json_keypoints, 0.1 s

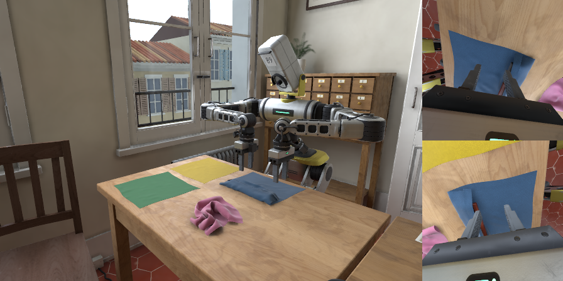R 387 -6 812, 1 0 -100, -100 3 -1, 49. L 391 172 811, 0 0 -100, 100 -4 0, 50. Base. Camera 1269 690 1210, -67 -70 -24, -72 69 -1
{"right": {"points": [385.7, -5.6, 931.9, 421.5, -7.0, 812.2, 352.1, -4.6, 811.6]}, "left": {"points": [391.0, 171.6, 931.4, 426.3, 170.6, 811.6, 356.5, 173.0, 811.3]}, "base": [0.0, 0.0, 0.000]}

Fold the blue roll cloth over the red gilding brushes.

{"right": {"points": [344.7, -16.7, 933.5, 375.5, -17.7, 813.5, 314.0, -15.6, 813.5]}, "left": {"points": [350.4, 187.3, 933.0, 380.5, 186.8, 812.9, 319.6, 188.6, 813.1]}, "base": [0.2, 0.0, 0.000]}
